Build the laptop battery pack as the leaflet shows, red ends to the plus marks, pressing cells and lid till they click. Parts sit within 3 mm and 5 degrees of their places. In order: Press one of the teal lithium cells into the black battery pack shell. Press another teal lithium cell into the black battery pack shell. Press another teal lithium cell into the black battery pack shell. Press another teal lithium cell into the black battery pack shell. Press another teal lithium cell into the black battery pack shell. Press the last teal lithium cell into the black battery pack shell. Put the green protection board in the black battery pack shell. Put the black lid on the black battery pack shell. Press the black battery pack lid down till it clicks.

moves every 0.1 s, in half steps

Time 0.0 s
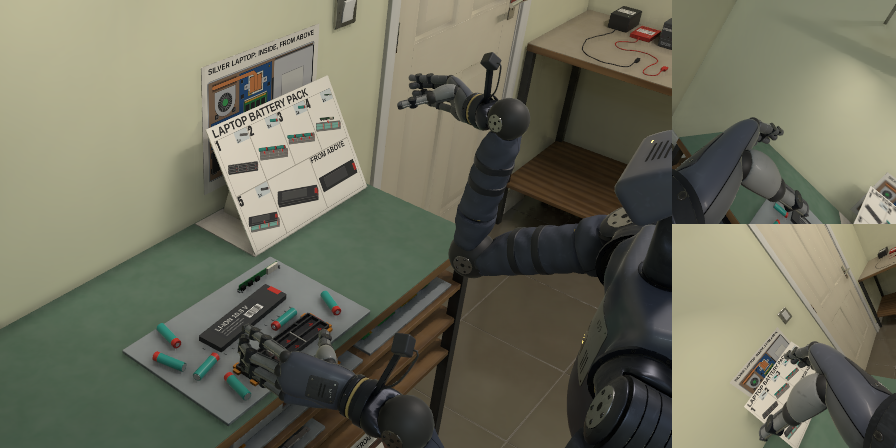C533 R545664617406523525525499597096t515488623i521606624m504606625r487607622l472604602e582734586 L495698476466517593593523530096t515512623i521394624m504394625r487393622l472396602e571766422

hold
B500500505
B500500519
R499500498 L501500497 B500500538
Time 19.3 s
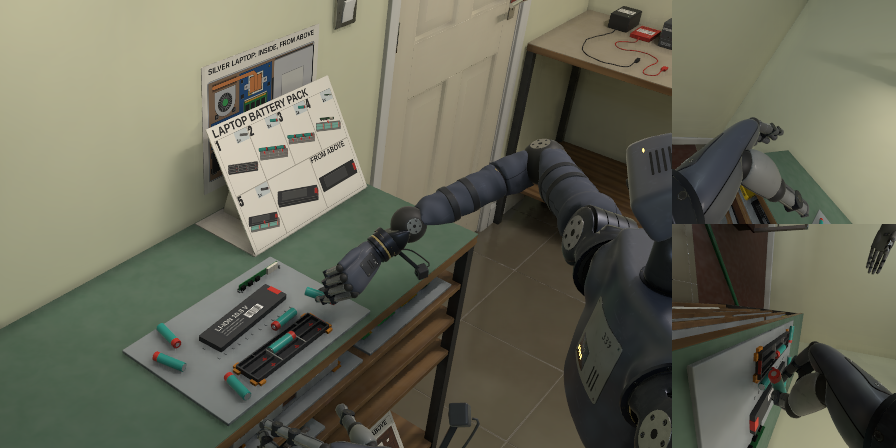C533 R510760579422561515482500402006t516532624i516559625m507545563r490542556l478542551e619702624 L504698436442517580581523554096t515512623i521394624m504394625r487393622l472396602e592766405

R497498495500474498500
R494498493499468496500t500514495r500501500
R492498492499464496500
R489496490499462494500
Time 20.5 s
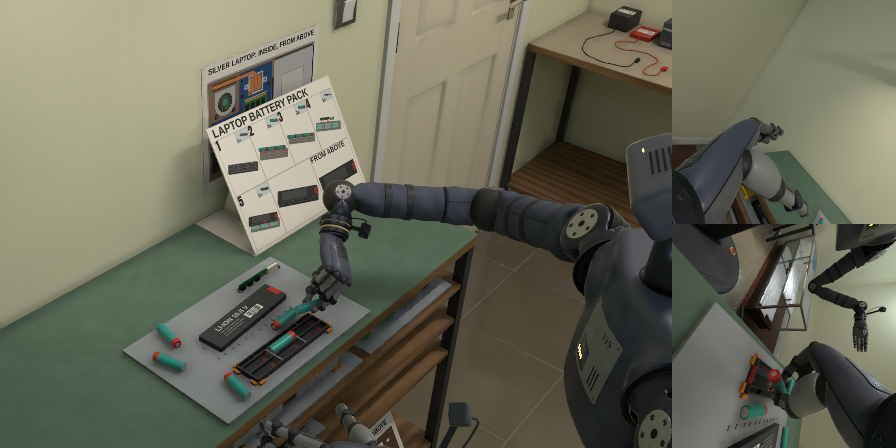C533 R505760572443574463554500416005t516532624i516559625m507545563r490543556l478542551e592724611 L504698436442517580581523554096t515512623i521394624m504394625r487393622l472396602e592766405

R491506488511466487500
R491506490513468486500e434484467
R492508492512474489500
R492508494508480492500
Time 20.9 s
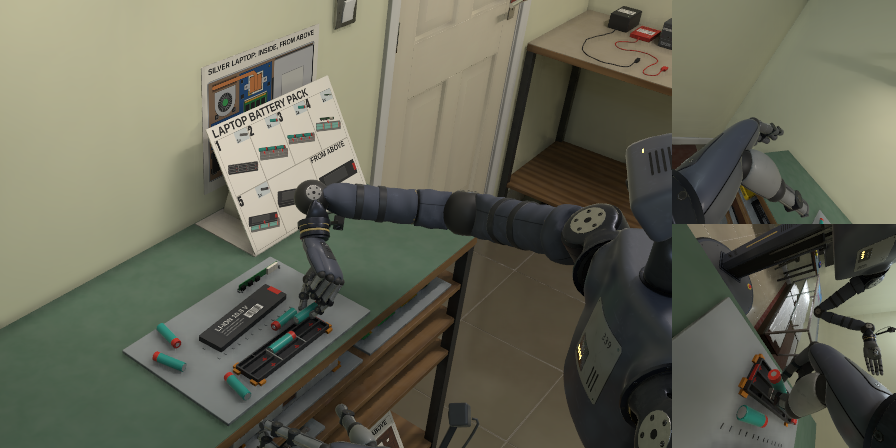C533 R503762570461582457574500433005t516532624i516559625m507545563r490543556l478542551e578722604 L504698436442517580581523554096t515512623i521394624m504394625r487393622l472396602e592766405

R497510495507486494500
R498508499
R500504498502498500500
hold
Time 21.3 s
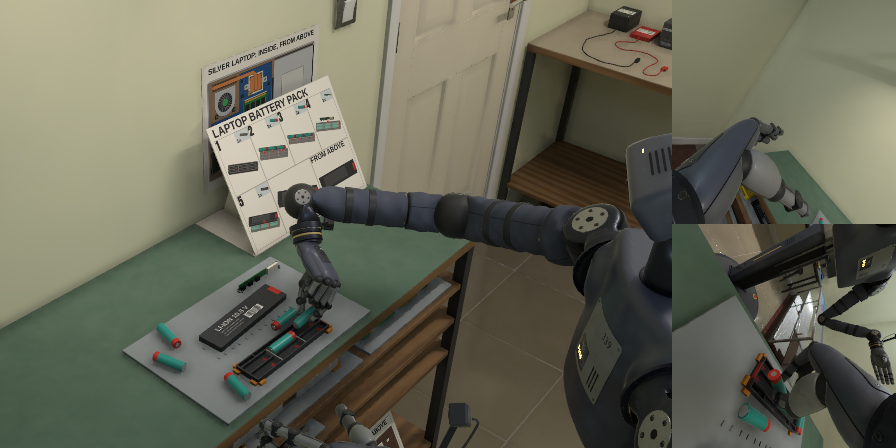C533 R503764569467584458579500438005t516532624i516559625m507545563r490543556l478542551e574722601 L504698436442517580581523554096t515512623i521394624m504394625r487393622l472396602e592766405

R500500500502500500500
hold
hold
R500508500498496500500
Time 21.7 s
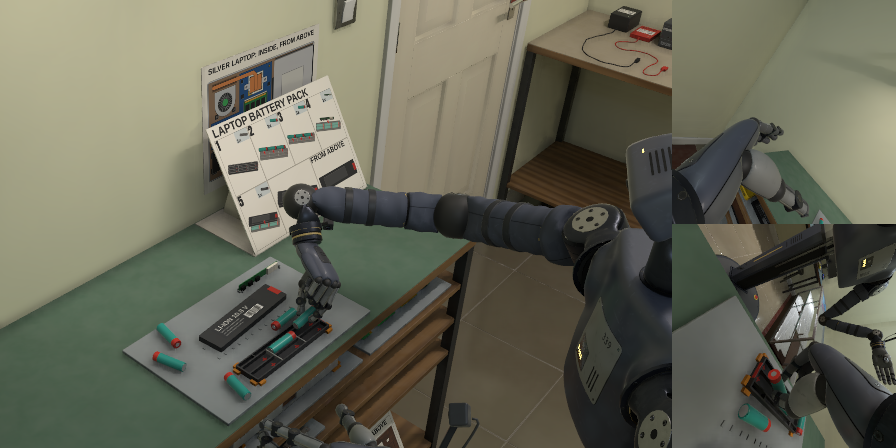C533 R503764569467585458579500438005t516532624i516559625m507545563r490543556l478542551e574722601 L504698436442517580581523554096t515512623i521394624m504394625r487393622l472396602e592766405

R498514500496494501500
R498518500
R498516500
R500512498
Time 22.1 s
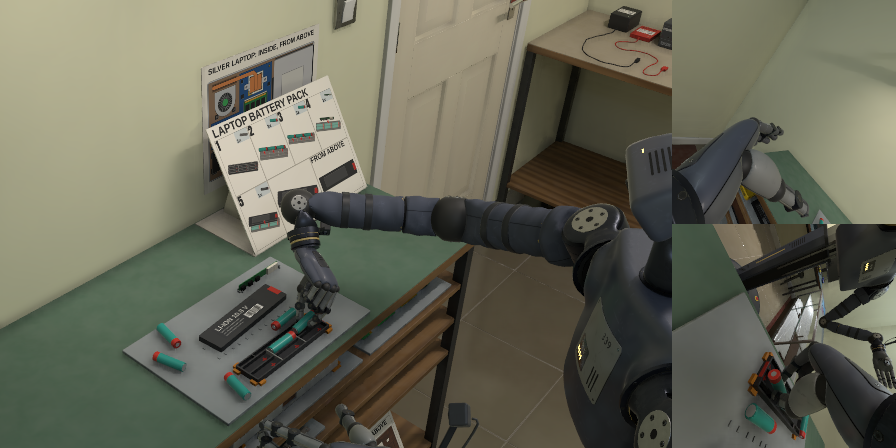C533 R503767569468584456580500440005t516532624i516559625m507545563r490543556l478542551e573723599 L504698436442517580581523554096t515512623i521394624m504394625r487393622l472396602e592766405

R500506498
R497504497
R497502497t500511497i502489497
R497500497t500504499i501496499
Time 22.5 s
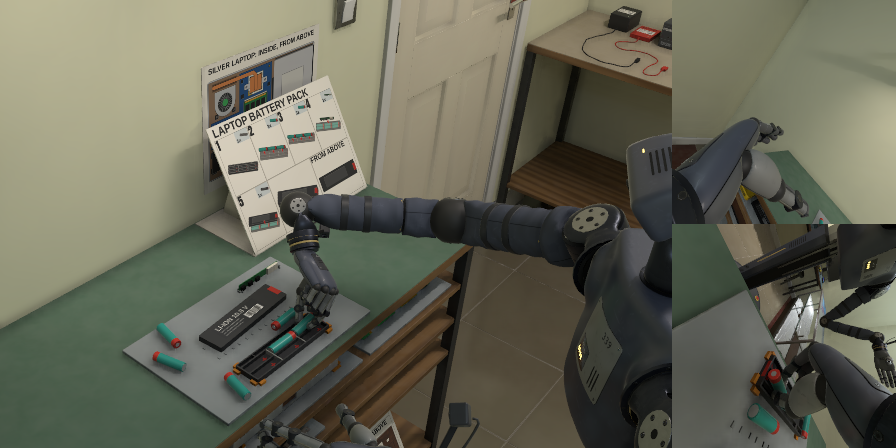C533 R502768569468584456580500440005t516532624i516559625m507545563r490543556l478542551e573724599 L504698436442517580581523554096t515512623i521394624m504394625r487393622l472396602e592766405

Rt500499500i500501500
Rt500497500i500502499
R500500498
hold
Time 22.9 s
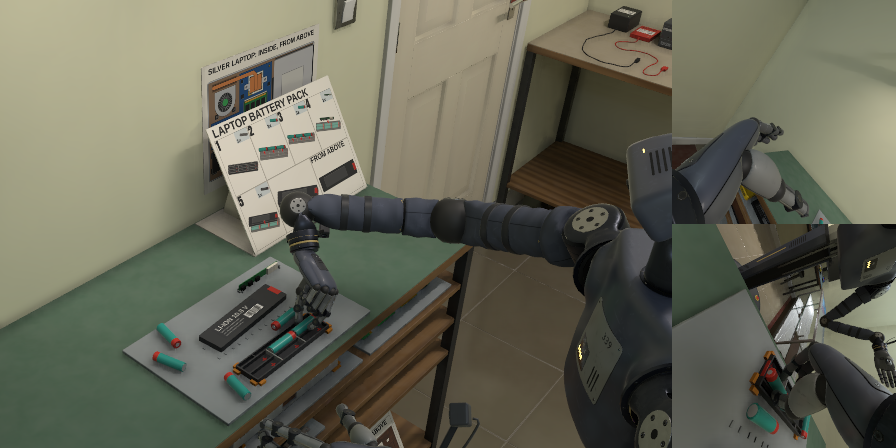C533 R502768568467584456580500440008t517531624i516562625m507545563r490543556l478542551e573724599 L504698436442517580581523554096t515512623i521394624m504394625r487393622l472396602e592766405

R500498500
R500492500
R500486502500502500500t499498500
R501486504t499500501i499501501m500498503r500499502l501498502
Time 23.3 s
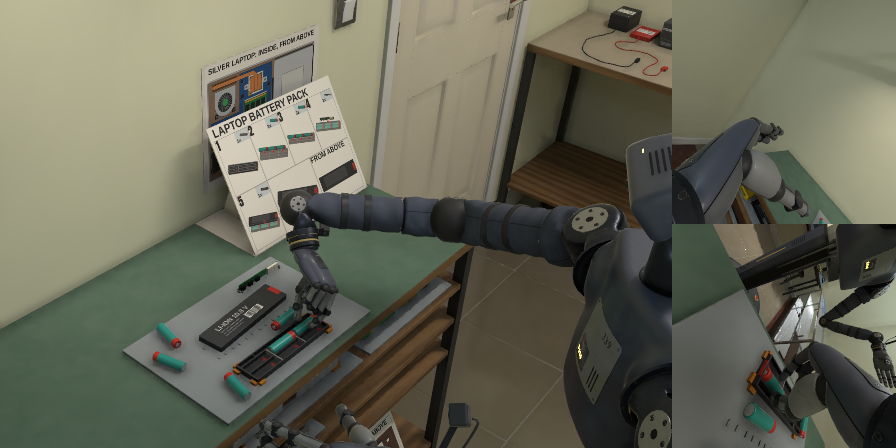C533 R502767568467584456580500440010t516529624i516562624m507545563r490543556l478542551e573723599 L504698436442517580581523554096t515512623i521394624m504394625r487393622l472396602e592766405

R501492506500502500500i499502501m500499503r500497504l500499503
R501496504m499499507r500498506l501498505
Ri500501500r500499503l500499504
Rr500500502
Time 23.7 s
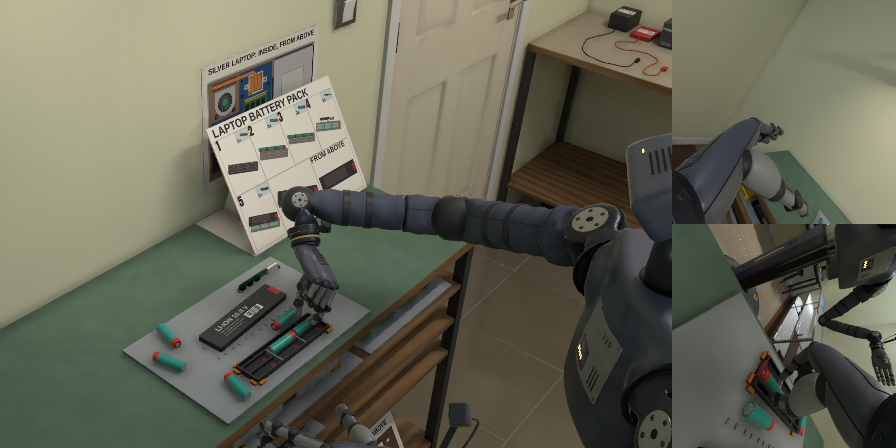C533 R502765569467584456579500439010t515529625i515564625m506543569r490540562l478540556e573723600 L504698436442517580581523554096t515512623i521394624m504394625r487393622l472396602e592766405

Rt500499500m500500502r500500502l500500502
Rt499505500i500496500m500500504r500500504l501499503
R500502498500502500500i500495500
Rt500505500
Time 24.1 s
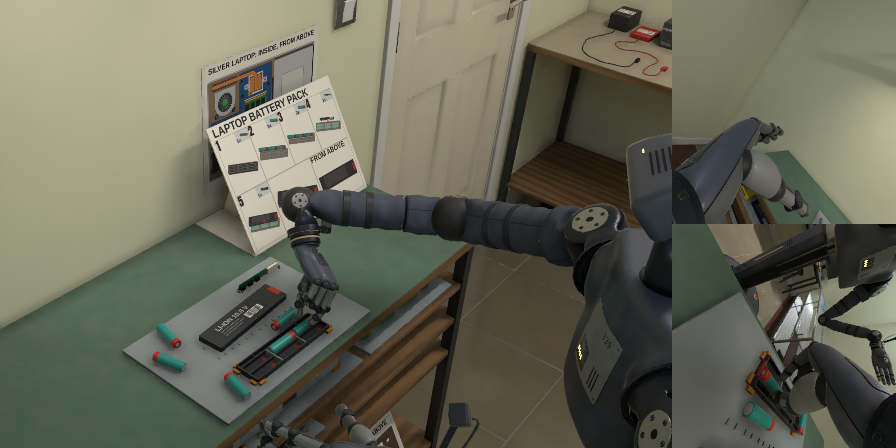C533 R502766569467584457579500439004t515533625i515561625m506543574r490540565l479539559e573723600 L504698436442517580581523554096t515512623i521394624m504394625r487393622l472396602e592766405

R500506500t501505499i501496499
R500510500t501509497i501492497m500500498r500500498l500501499
R500512500t500500499i500499500m500500501r500500501l500501500
R500510500t499497500m500500501r500500501l500500501
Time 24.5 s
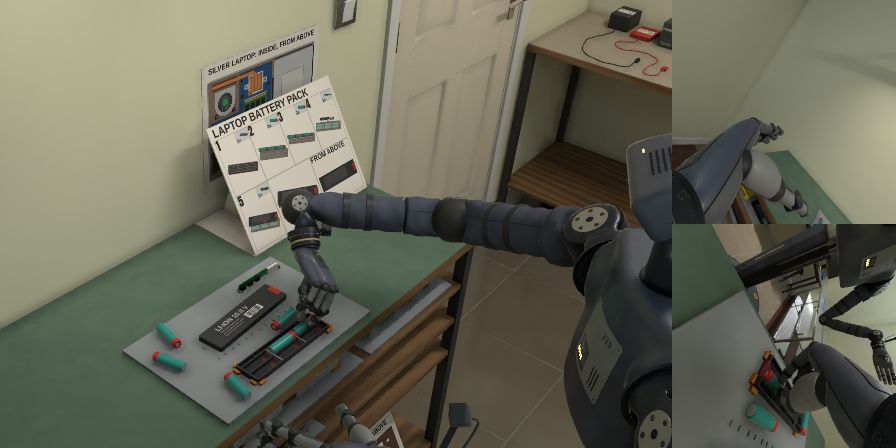C533 R502767569466584457579500439000t515538623i516557624m506543574r490540565l479539559e573724599 L504698436442517580581523554096t515512623i521394624m504394625r487393622l472396602e592766405

Rt500501500i500501500m500500501r500500501l500500501
Rt501506499i500496499m500500498r500500498l500500498
Rm500500497r500500497
Rt502505499m500500497r500500497l501500497
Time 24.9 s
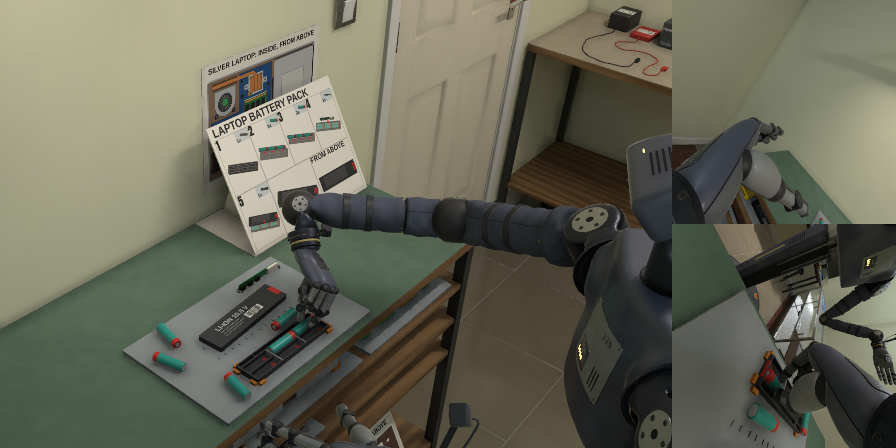C533 R502768569466584457579500439000t514537624i516559625m506543572r490540564l478539558e573724599 L504698436442517580581523554096t515512623i521394624m504394625r487393622l472396602e592766405

R500502500t502503499i501496499
R496490499500504502500t500501500i500499500m500500501r500500501l500500501
R491478496497508503500t500499500i500501500r500500502
R479472491492514508500t499497500i499503500
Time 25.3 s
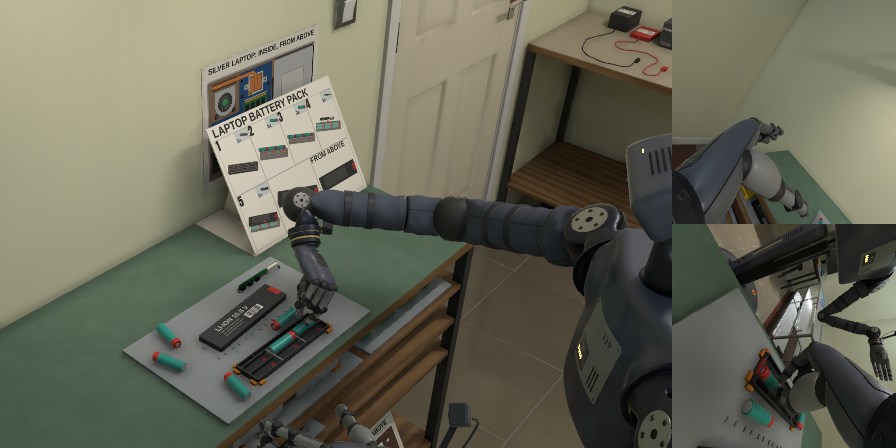C533 R501765569463582457576500435000t515537624i516559625m506543572r490540564l478539558e574723600 L504698436442517580581523554096t515512623i521394624m504394625r487393622l472396602e592766405

R469476483486522512500t500489500i499509500m500500501r500500501l500500501
R462484478485526514500m500500501r500500501
R457488476485530516500m500500501r500500501l501500501
R453490475488532517500t500496500i500503500m500500501e516512506
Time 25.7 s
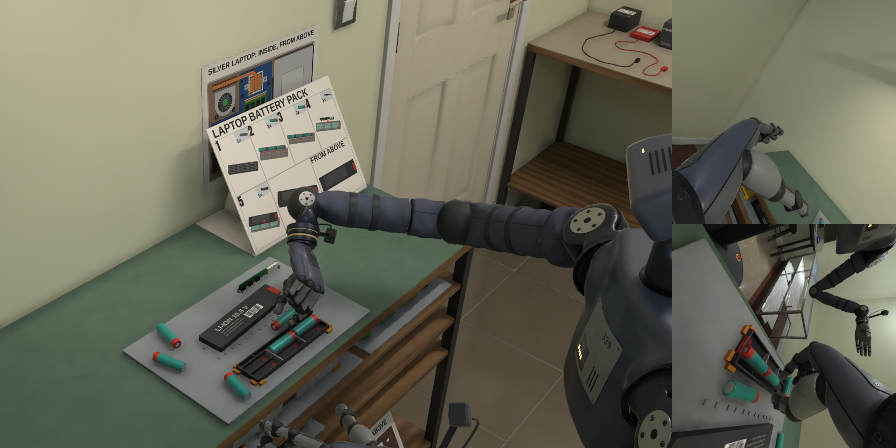C533 R491761564446573458562500421013t515527624i515567625m506544574r490540565l479539559e576726601 L504698436442517580581523554096t515512623i521394624m504394625r487393622l472396602e592766405

R452492473490532517500t500498501
R452492471489534515500
R450494471491536515500
R447498470495536512500
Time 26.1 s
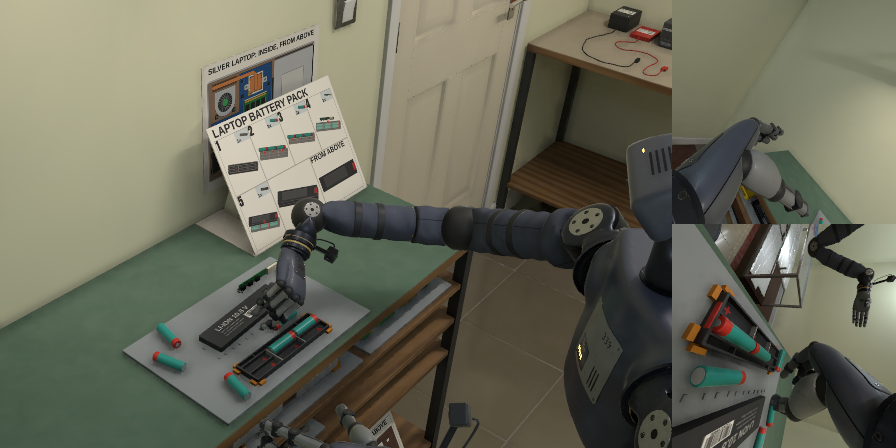C533 R480759558430564470540500408015t515526625i515568625m506544574r490540566l479539559e579729600 L504698436442517580581523554096t515512623i521394624m504394625r487393622l472396602e592766405

R445498468497536511500
R442498465498536509500
R442498465499538504500
R440498465500538502500
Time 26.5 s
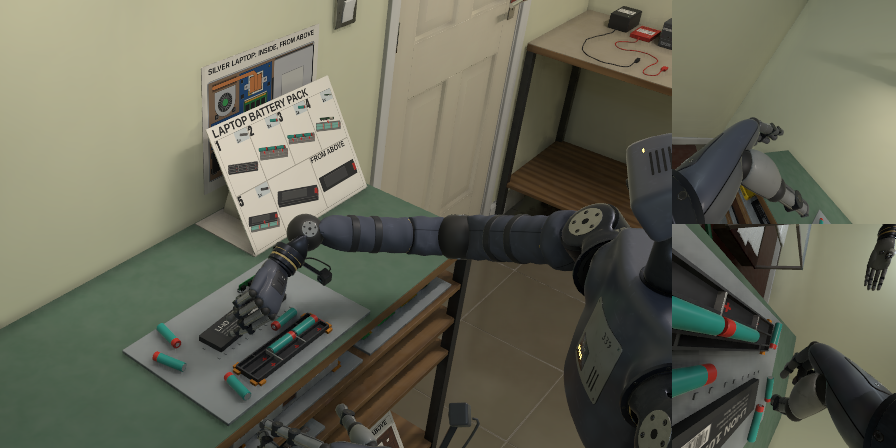C533 R467759552421561489513500401015t515526625i515568625m506544574r490540566l479539559e576732597 L504698436442517580581523554096t515512623i521394624m504394625r487393622l472396602e592766405

R440500465502538500500e468490477
R440500465501538496500
R441500467498538492500
R442502467498536490500
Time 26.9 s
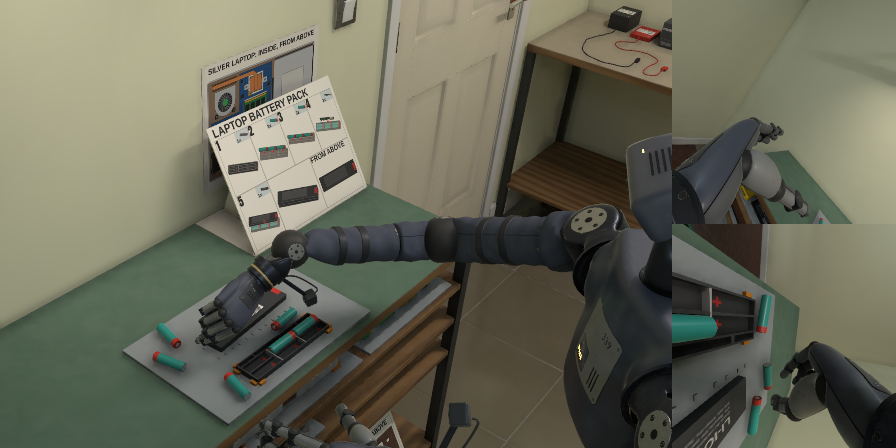C533 R454759546424565510486499401015t515526625i515568625m506544574r490540566l479539559e568730590 L504698436442517580581523554096t515512623i521394624m504394625r487393622l472396602e591766405

R442504467499536488500
R445506470499534488500
R451506475497530488500
R462508480497522488500
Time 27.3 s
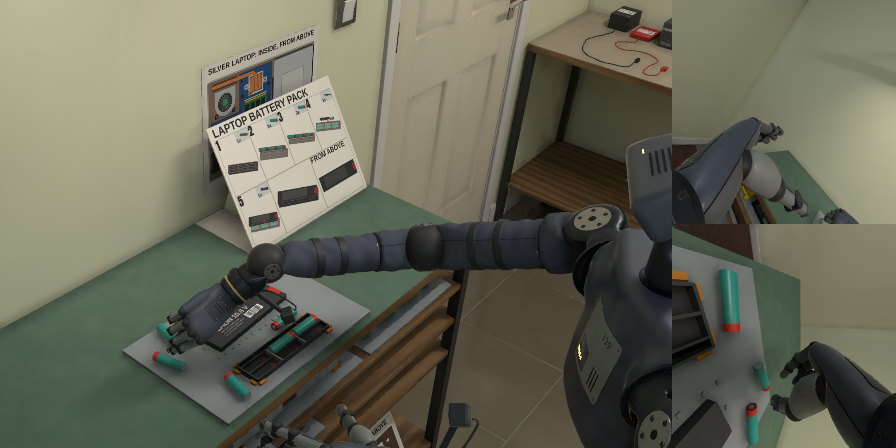C533 R443761540435572525464499407015t515526625i515568625m506544574r490540566l479539559e557726577 L504698436442517580581523554096t515512623i521394624m504394625r487393622l472396602e591766405

R472510486498516490500
R484508494499510494500
R493506498500506498500
hold
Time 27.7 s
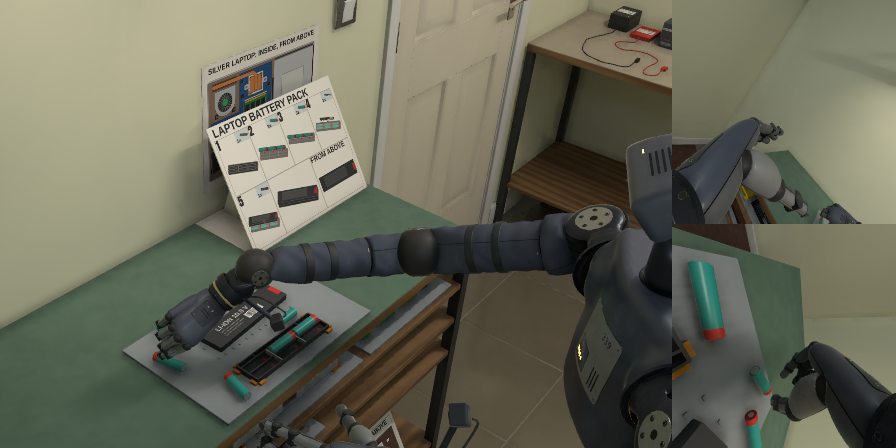C533 R440763539439574528458500409015t515526625i515568625m506544574r490540566l479539559e553724570 L504698436442517580581523554096t515512623i521394624m504394625r487393622l472396602e591766405

hold
hold
R500512500
R500524500
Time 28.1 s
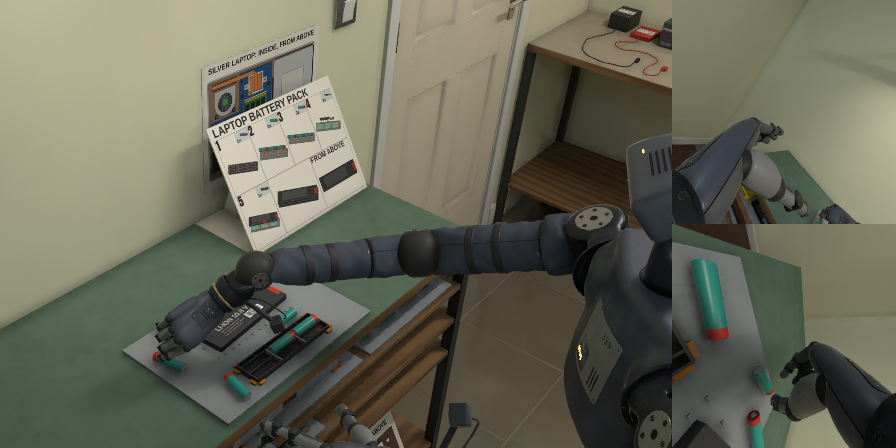C533 R440765539439574529457500410015t515526625i515568625m506544574r490540566l479539559e553725570 L504698436442517580581523554096t515512623i521394624m504394625r487393622l472396602e591766405

R500528500
R500526500t501506500i500497501
R502522500
R501516498t500506500i500495500
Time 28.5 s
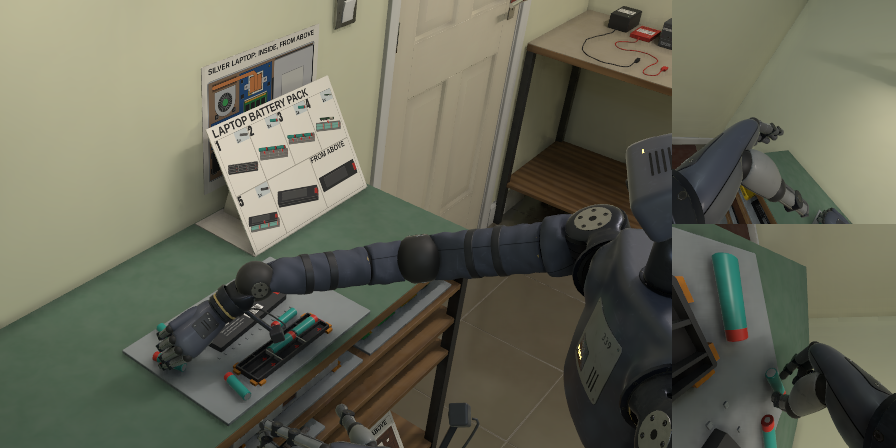C533 R441770539439574529458500409009t515531625i515565626m506544574r490540566l479539559e554727569 L504698436442517580581523554096t515512623i521394624m504394625r487393622l472396602e591766405

R500510500t500505500i500493500
R500506500t500505500i501493500
Rt500502499i500497499
Rt501508497i501493497m500500499r500500499l500500499
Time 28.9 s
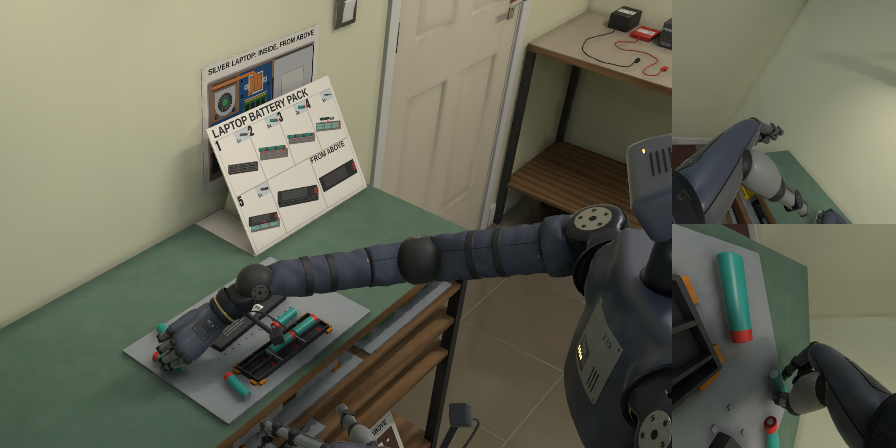C533 R441771539439574529458500409006t515532625i515562626m506544574r490540566l479539559e554727568 L504698436442517580581523554096t515512623i521394624m504394625r487393622l472396602e591766405

Rt502514495i502487495m500500497r500500497l500500497
Rt502516494i503484494
R500498500500502500500m500500497r500500497l501500497
R504486499500506502500m500500497r500500497l501501498
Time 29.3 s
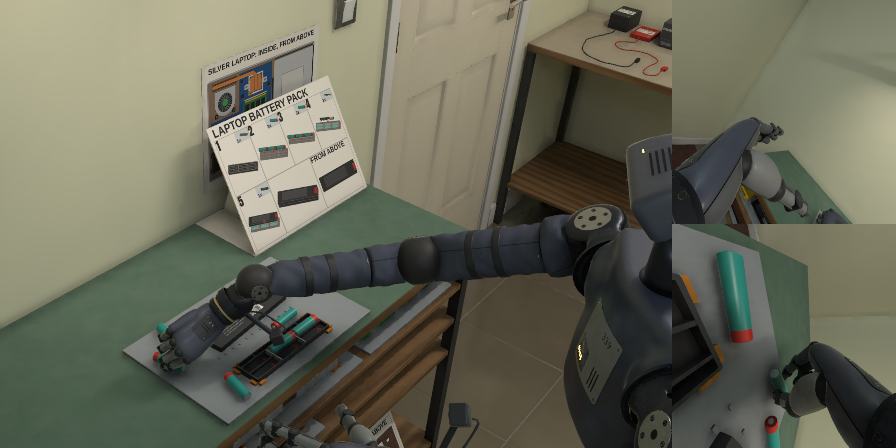C533 R441771539440574529456500410004t515534624i516561625m506544571r490540562l479539556e554727568 L504698436442517580581523554096t515512623i521394624m504394625r487393622l472396602e591766405

R508472498503510503500m500500497l501501498
R514470499504518507500i502485495m500500497r500500497l500500498
R520474497506526509500
R526478496507530511500m500500497r500501497l500500498
